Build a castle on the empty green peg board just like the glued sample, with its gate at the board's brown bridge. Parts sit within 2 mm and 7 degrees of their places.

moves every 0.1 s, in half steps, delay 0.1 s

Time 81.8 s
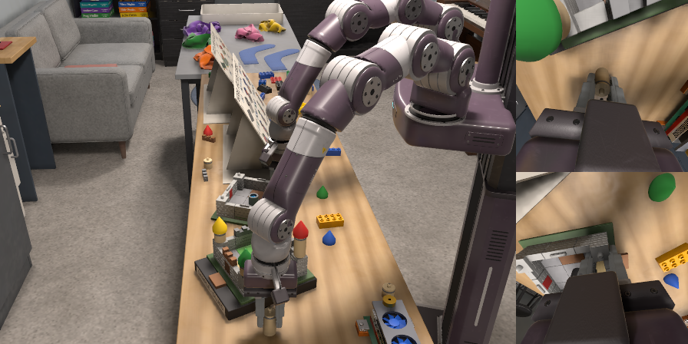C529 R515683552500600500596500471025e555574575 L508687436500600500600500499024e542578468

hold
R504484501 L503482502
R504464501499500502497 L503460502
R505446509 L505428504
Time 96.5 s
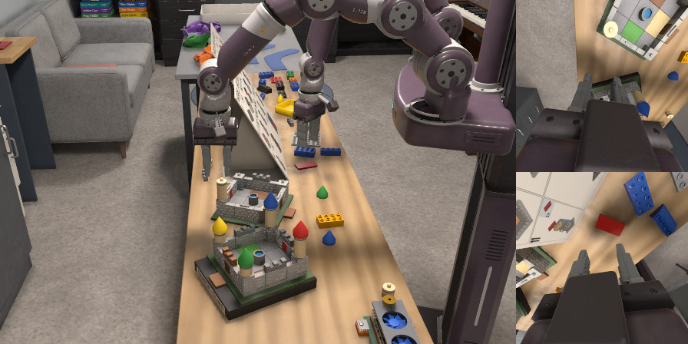C529 R536669602498600499563502577048e560547605 L478651517501600501600499500034e531549519

R542502623503512500500
R540502622503510500500
R537500622503510500500
R536500624501512498500
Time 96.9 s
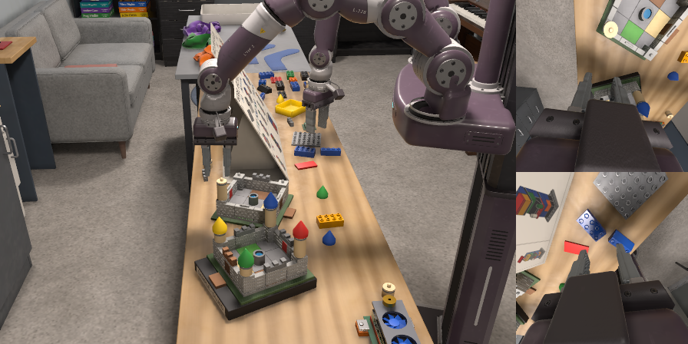C529 R544670628498600499570502572048e563546625 L478651517501600500600499500034e531549519

R533502624501510498500
R533502624503510500500
R532502623503510500500
R530502622501508498500
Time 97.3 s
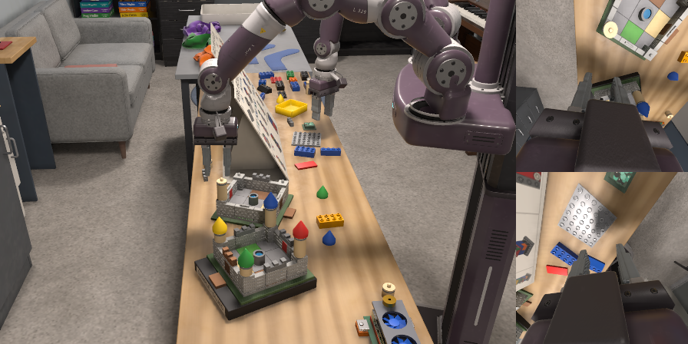C529 R551670654498600499575502566048e570547644 L478651517501600500600499500034e531549519

R527502612502508497500
R523500588504506498500
R516500561503504500500
R510500530
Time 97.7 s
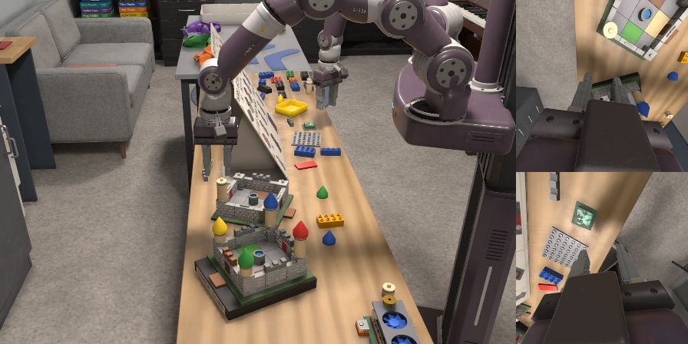C529 R556671677499600500579501562048e576550658 L478651517500600500600500500034e531549519

R503498510
hold
hold
hold
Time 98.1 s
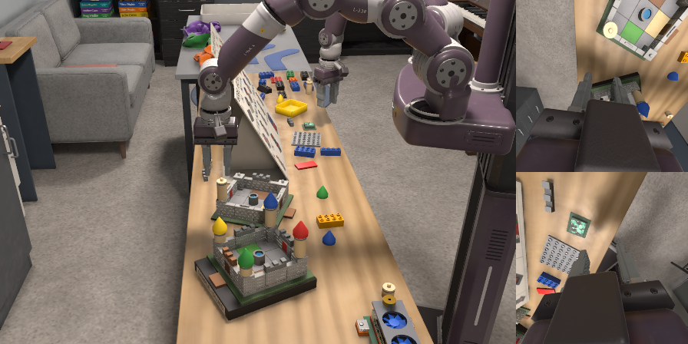C529 R557671681499600500579501561048e578550660 L478651517500600500600500500034e531549519

hold
hold
R502498497
hold
hold
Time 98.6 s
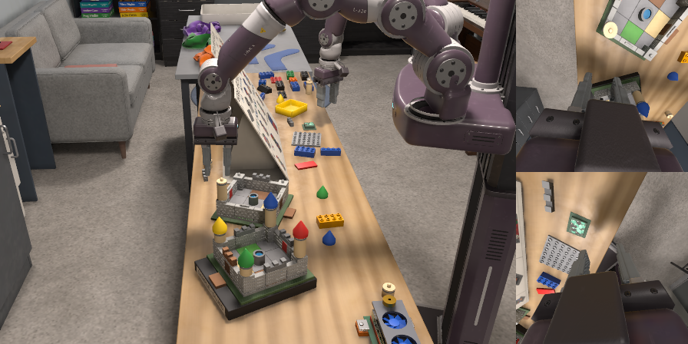C529 R557671680499600500579500561048e578550659 L478651517500600500600500500034e531549519

hold
B502497500
B508489499
B516479498
B523470498
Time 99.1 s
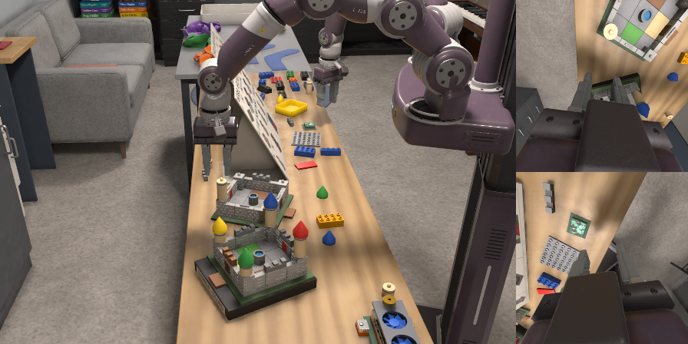C529 R556670682499600501579500561048e577550662 L477651519500600501600500500034e530549521

R497506510 B529462497
B535454496
B537451496
B538450496
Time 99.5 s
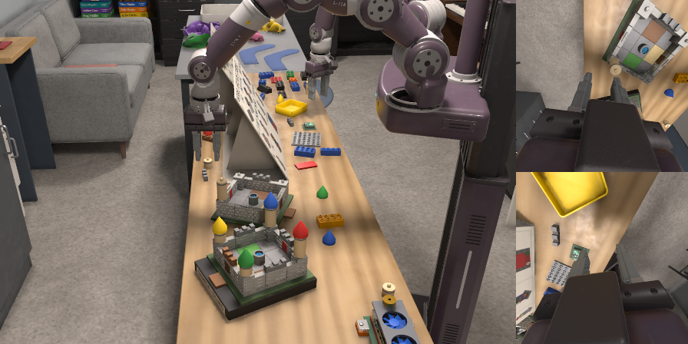C529 R549671702499600501580500560048e570551681 L469651539500600500600500499034e522549540

B537451496
B535454497
B531459497
B525467497
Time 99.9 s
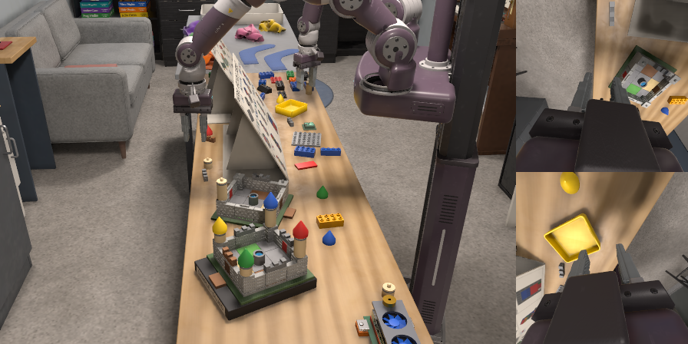C529 R541671727499600500581500559048e561550705 L458651566501600500600499498034e512549566

B518476498
B510486499
hold
hold
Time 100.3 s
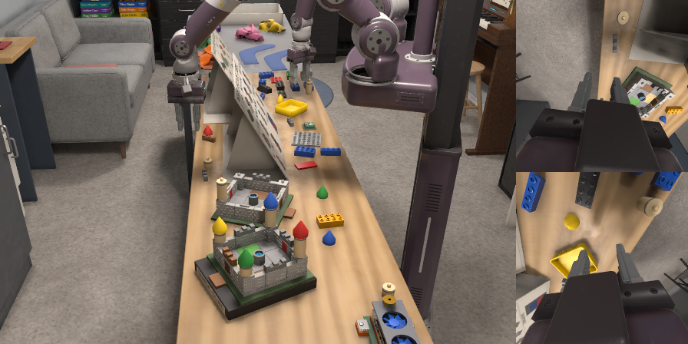C529 R536671741499600500581501559048e557550718 L453651580501600500600499497034e507548579

hold
R500500500
hold
hold
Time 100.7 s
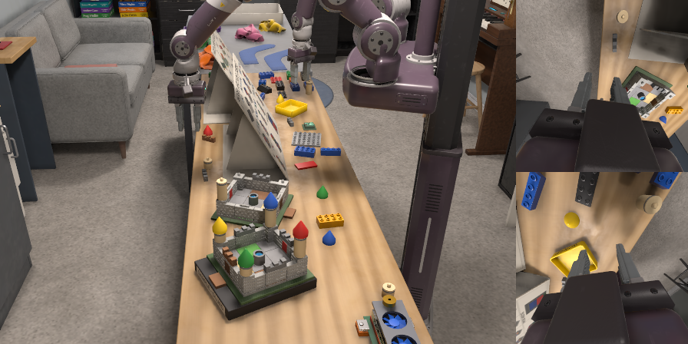C529 R537671740499600501581500559048e557550719 L453651579500600500600500497034e506549579

hold
hold
R510498513500502500500 L511484509
R517500533500504500500 L519464525500498500500
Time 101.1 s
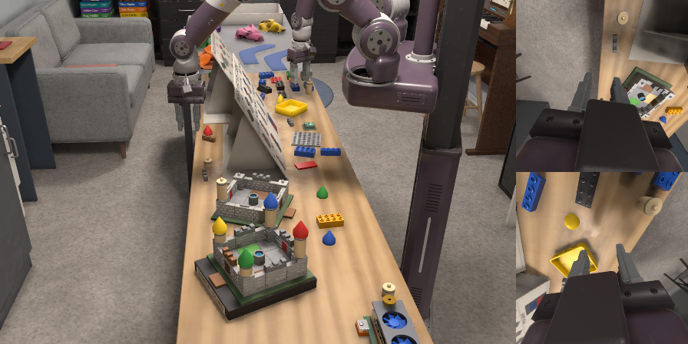C529 R537671740499600500581500559048e557550719 L453651579500600500600500497034e506549579

R529502560500508500500 L530440543
R540504579500512500500 L542420557500496500500
R542504580500512500500 L547410564
R536502571503510500500 L548408565501496498500
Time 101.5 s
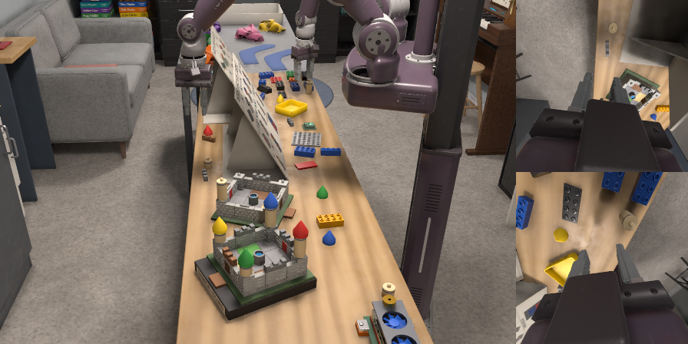C529 R542671752499600500584501554048e562553725 L459640587500600500600500499034e513539584

R525502549503508500500 L548410565501496498500
R515500529 L549418568501496498500
R507498513 L557444577500494497500
L564472587501494496500
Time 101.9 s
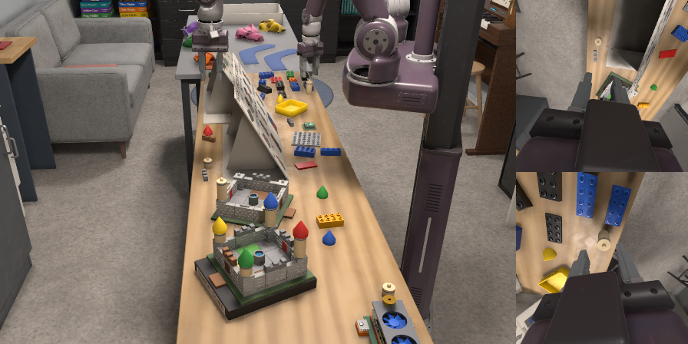C529 R548672764499600500587501549048e567557731 L468621602499600500600501502034e527526590

R501498498 L568490592502494497500
L571496598501494498500
L573500599501494498500
L573506599501494498500
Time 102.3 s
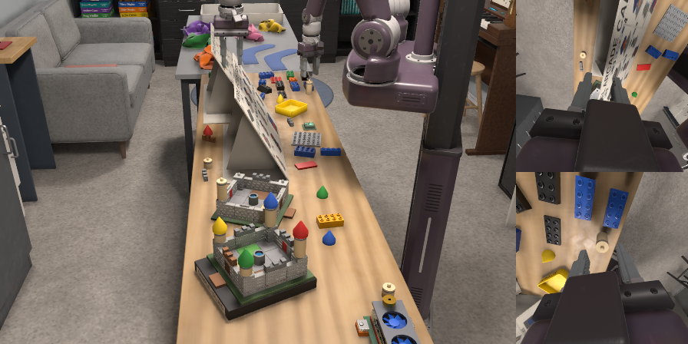C529 R548672764499600501587500549048e567557731 L482618622500600499600500507034e535522597

L565528590501492498500
L559554581502494497500
L554574574504494498500
L554582571503494500500
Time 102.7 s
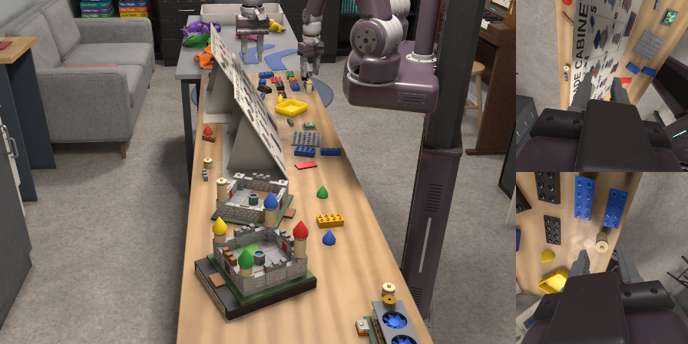C529 R548672764499600501587500549048e567557731 L496624642500600499599500512034e539524607

L555584570503494500500
L552584570503496500500
L552584570503496500500
L552584570503494500500
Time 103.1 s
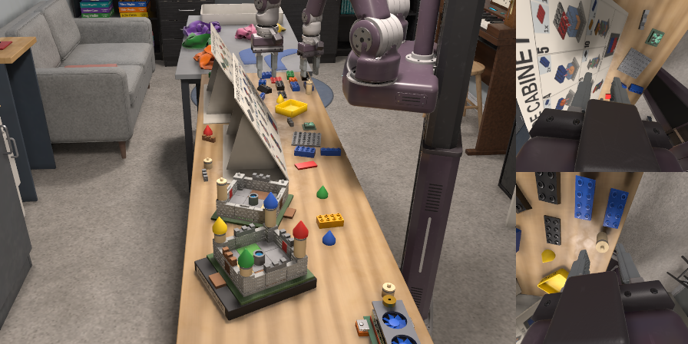C529 R548672764499600501587500549048e567557731 L507642657500600499599500516034e538534621

L555586570503494500500
L553586569503494500500
L553586569503494500500
L552584567503494500500
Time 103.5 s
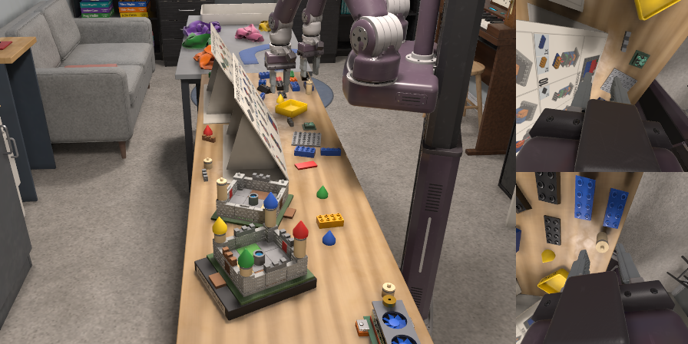C529 R548672764499600501587500549048e567556731 L518660673501600499598500521034e540548635

L543584553502494501500
L529578535
L515560517503498500500
L506540505
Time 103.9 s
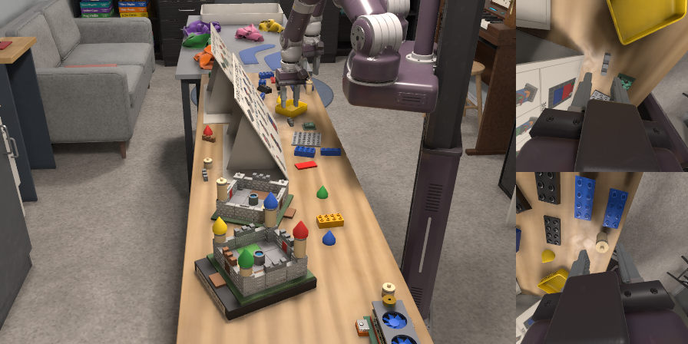C529 R548672765499600501587500549048e567556731 L526678684500600498597500524034e544565646

L503520500
hold
L501500498
hold
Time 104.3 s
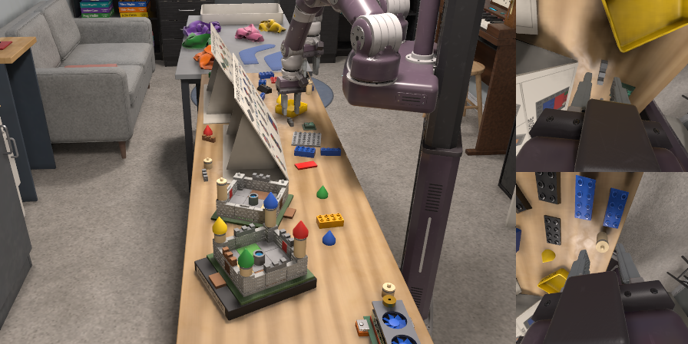C529 R548672764499600501587500549048e567556731 L527684685500600499597500525034e544570647

hold
hold
L501498496
R501496496 L500498493
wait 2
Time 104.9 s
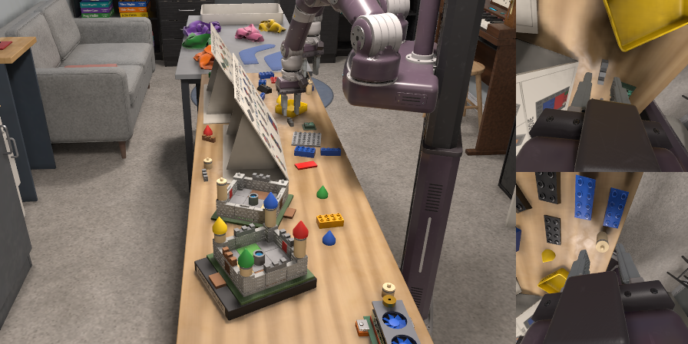C529 R548672764499600501587500549048e567556731 L527684684500600499597500525034e544570647

R501498498
hold
R501506498500502500492 L501504498500500500492
R501522498 L502516497
R501536498 L505528496
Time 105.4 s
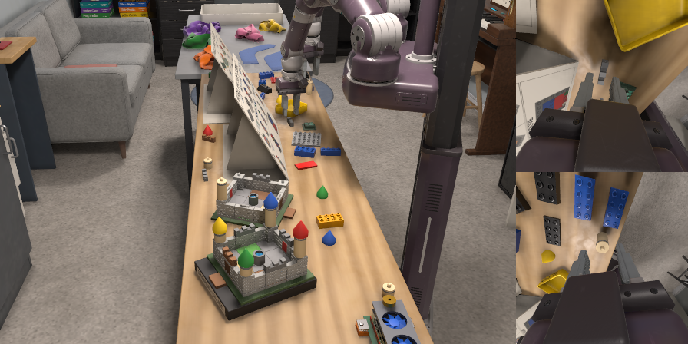C529 R548674764499600501587500548040e566557731 L527685684501600499597500525026e544570647

R501548498 L505534496502502501500
R501546498500500500492 L504530498503502500491
R502532497 L501522498
R502518497 L501514498500500500500
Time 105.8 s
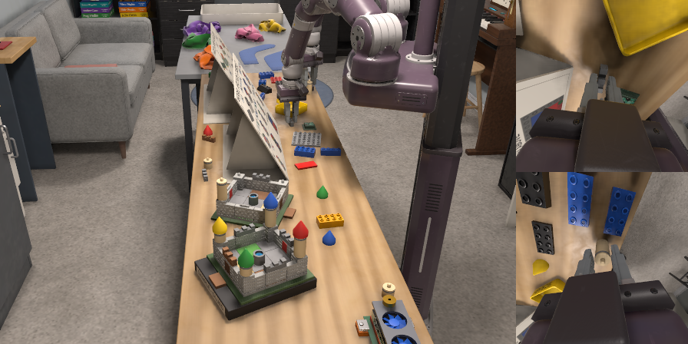C529 R548683765500600500588500548032e565565734 L528692684501600500597499524017e543576648

hold
hold
hold
R501498498502500501468 L500498497500500500483
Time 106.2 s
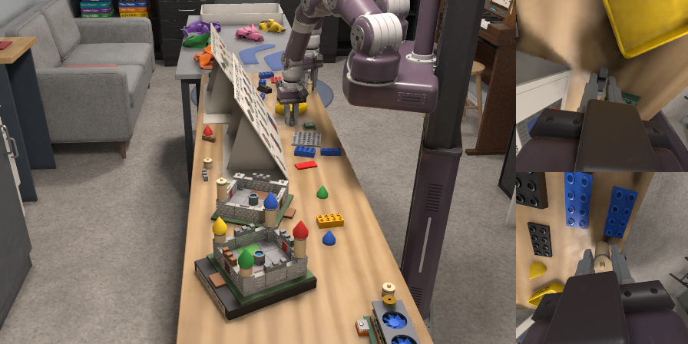C529 R548685765500600500588500548032e565567734 L528693684501600499597499524017e543578648

hold
hold
hold
hold
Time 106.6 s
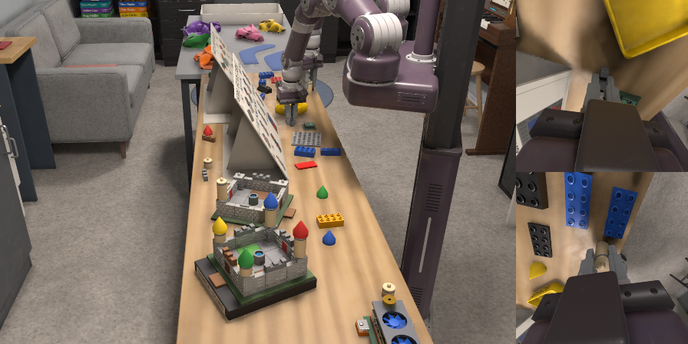C529 R548685765499600501587500548024e565567734 L527693684501600499597499524011e543578648

hold
R502478497 L502478497
R502454497 L501454496
R501424496 L502424494
R500408487 L501408488
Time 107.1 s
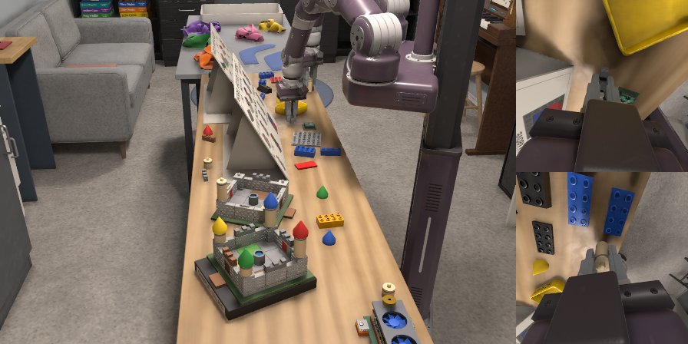C529 R548681765499600501587500548024e566563733 L527689684501600500597499524011e544573647

R502416461498496499500 L500416470
R501434433498492499500 L497440448498496499500
R501446407498490499500 L495458418500494500500
R502450393498488499500 L494468392497492500500
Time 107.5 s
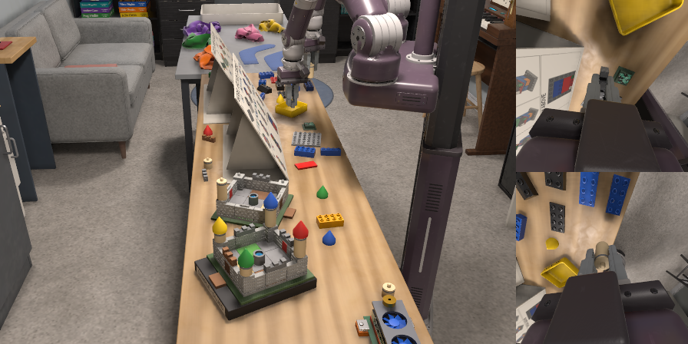C529 R548664757499600501586500551024e567547725 L527672679501600500597499525011e544557642

R503452388498488499500 L493472381497492500500
R503456394497488500500 L493474378498490499500
R503466417497490500500 L493474378498490499500
R501476443497494500500 L490474379497490500500
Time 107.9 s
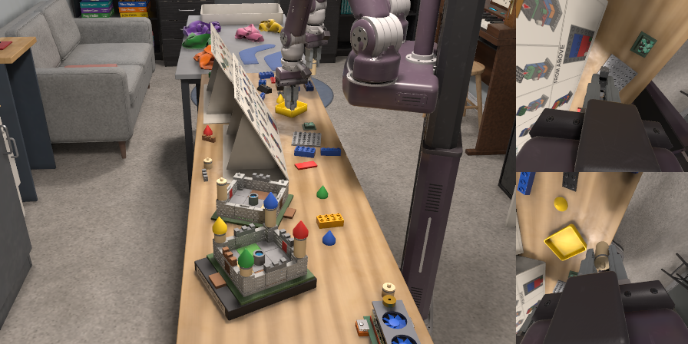C529 R548654734499600502582500558024e567534711 L526666655501600501595499531011e541545630

R500488470 L489476380497490500500
L490476379497490500500
L488474377497488500500
L487474376497488500500
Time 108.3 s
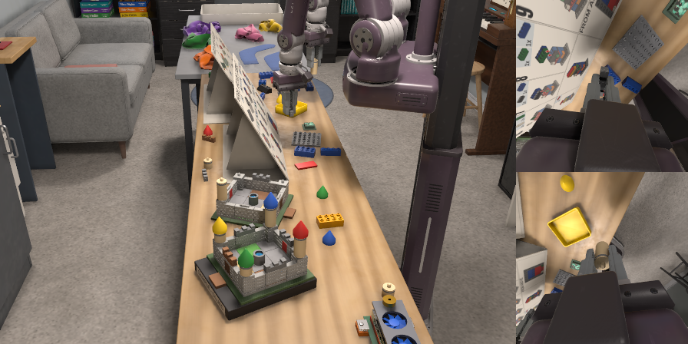C529 R548651727499600500580501560024e568531706 L523660630501600501593499538011e538536615

R502498497 L485474378497488500500
L485474378497486500500
L483474378497486500500
L481474377497486500500
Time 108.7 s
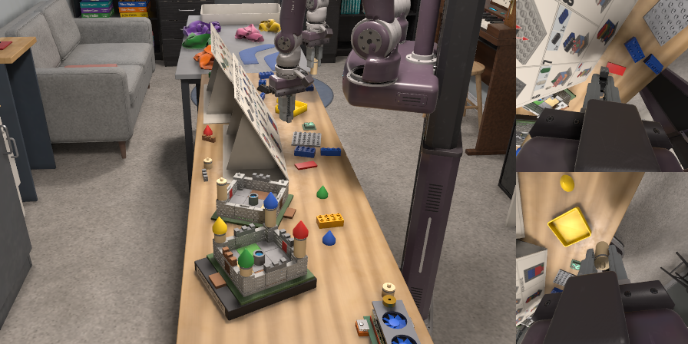C529 R548652727499600500580501560024e568531706 L520654605501600501589498546011e536529596

L477474376497484500500
L474478379496482499500
L469496386494480501500
L466518393494480501500
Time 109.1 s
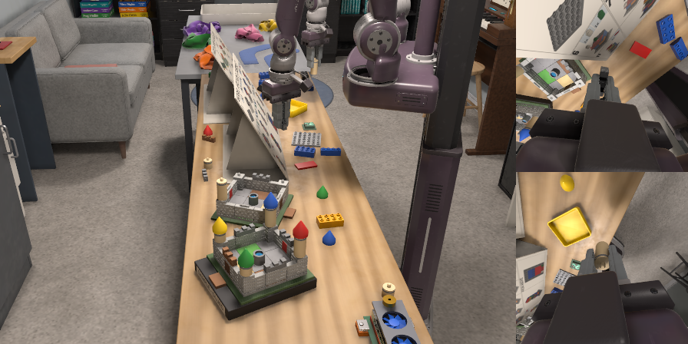C529 R548651727499600500580501560024e568531706 L515649580501600502583498556011e537525579

L456538406497476500500
L448552420497474500500
L451548445497476500500
L463532469497482500500
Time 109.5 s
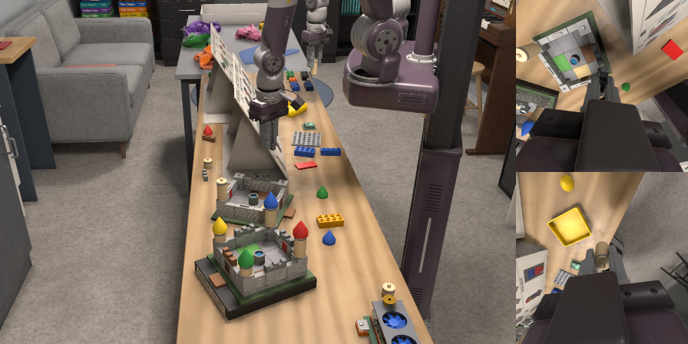C529 R548651727499600500580501560024e568531706 L506656560501600502572498569011e528533566

L480516487499490502500
hold
hold
hold
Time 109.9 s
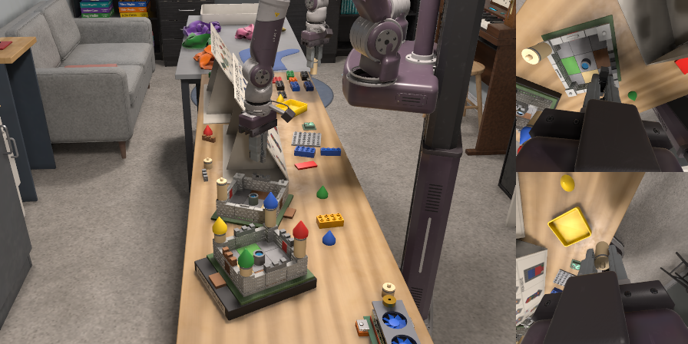C529 R548651727499600500580500560024e568531706 L501661556501600501566499575011e523538563

hold
hold
hold
R502500501 L502498501
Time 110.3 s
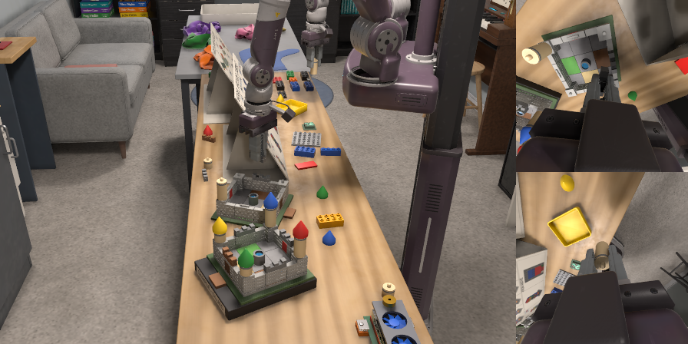C529 R548651727499600500580500560024e568531706 L501661556501600501566499575011e523538563

hold
hold
hold
B502500504
B507501516
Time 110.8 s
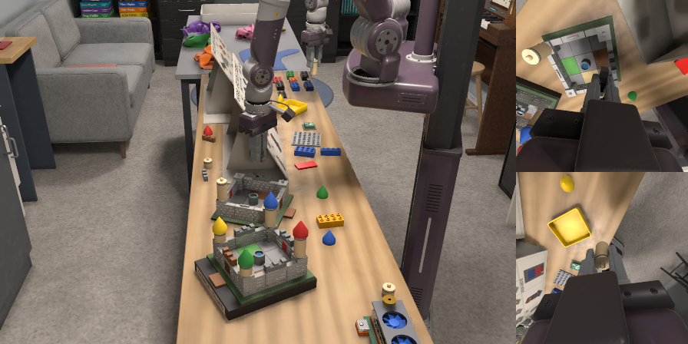C529 R548652727499600500580500560024e568531706 L501661557501600501566499575011e523538563

B514503533
B521505549
B526506560
B529507565
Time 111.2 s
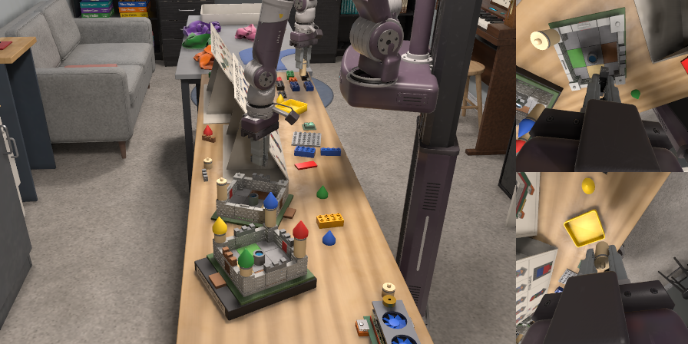C529 R534652722499600500574501567024e554531703 L502661548500600501559499581011e523538557

B529507566
B526507561
B522505551
B516504538
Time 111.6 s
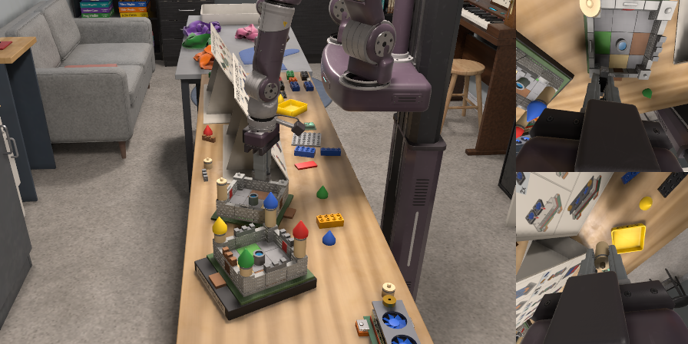C529 R502652707500600500560500580024e527531693 L504661531501600501542499591011e524538543

B508502520
hold
hold
hold
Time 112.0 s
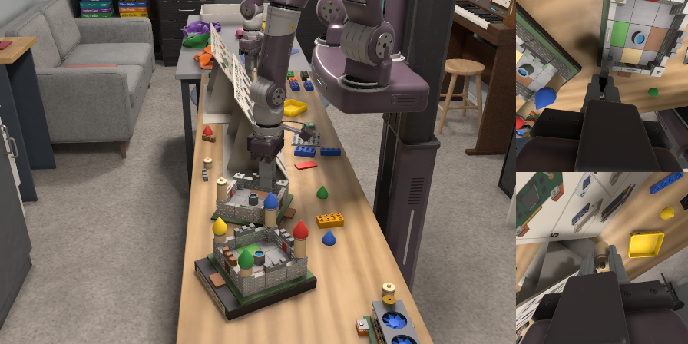C529 R492652700499600500554500584024e518531687 L507661524501600501536498593011e526538538

hold
hold
L500500500
hold
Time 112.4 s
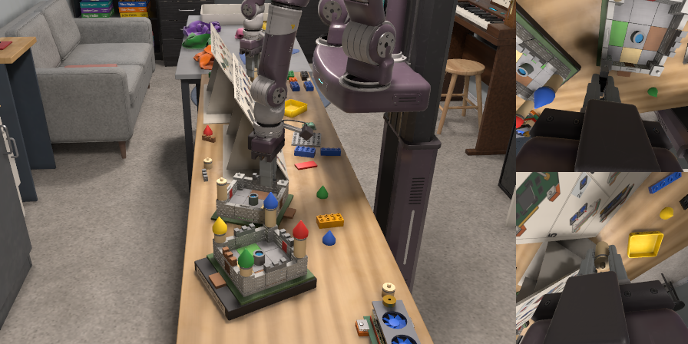C529 R492652700499600500554500584024e518531688 L507661524501600501536499593011e526538538

hold
hold
L499500502
L486512505500498500500
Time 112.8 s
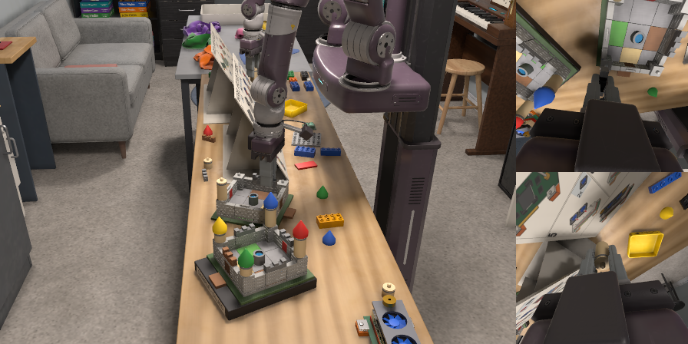C529 R493652700499600500554501584024e518531688 L507661524501600501536499593011e526538538

L471526511500496500500
L457540517499494502500
L447548520499492502500
L454540517499492502500
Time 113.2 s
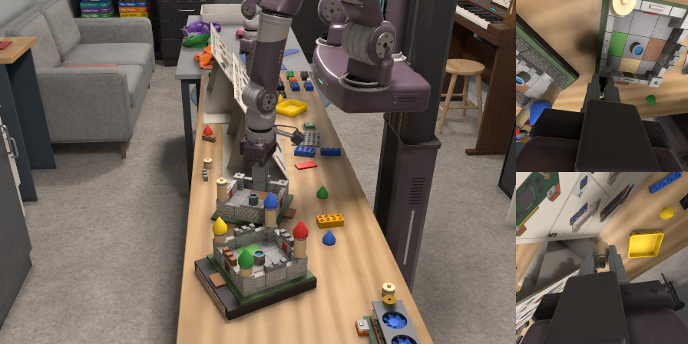C529 R493652700499600500554500584024e518531688 L501667526501600501533499594011e520543539

L469526511
L486510505500498503500
L498502503
hold
